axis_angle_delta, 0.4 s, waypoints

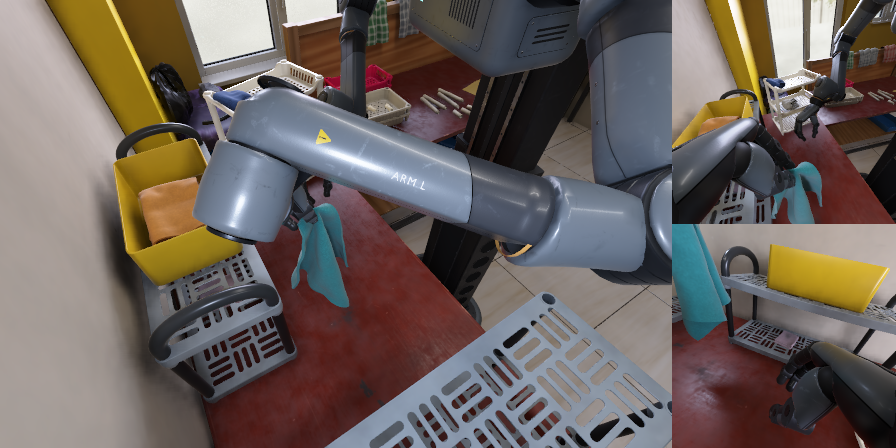R 361 -59 166, -8 41 -91, 98 18 0, 28, tips 17 24 123, 26 69 125, 6 69 124, -15 69 121. L 441 191 383, -46 -11 -88, -31 95 5, 0, tips 16 -35 124, 24 -52 125, 6 -52 124, -13 -48 121. Base. Camera 500 534 743, -19 -63 -75, -94 33 -3

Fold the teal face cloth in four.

right position: 0.2 0.3 0.2; rotation: 0.97 0.26 0.00 2.0; gripper: 3.6; thumb: 0.0 -0.4 0.0; index: 0.0 0.4 0.0; middle: 0.0 0.4 0.0; ring: 0.0 0.4 0.0
left position: -0.1 0.0 0.0; rotation: -0.22 0.23 -0.95 1.6; thumb: 0.3 -2.2 -0.9; index: -0.1 1.4 -0.6; middle: 0.0 0.5 -0.2; ring: 0.0 0.0 0.0
base: 0.0 0.0 0.1
